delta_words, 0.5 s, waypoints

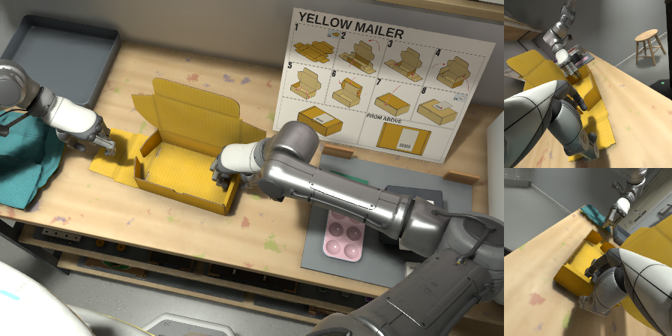R -21 925 412, -2 100 0, -96 -2 29, 28, tips 15 29 134, 26 73 135, 7 74 135, -11 43 69. L -335 901 475, 12 99 -8, -97 14 20, 31, tips 14 -18 123, 17 -83 124, 6 -47 81, -11 -43 71. Base. Camera 969, 2 90 44, 100 -2 0

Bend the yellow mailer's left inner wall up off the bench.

R left 1 up 2 tipright 1 open 1t500499500i500500500m500499500r500500503 L right 1 down 1 close 7t500497501i500505498m500500499r500500500 B500500500
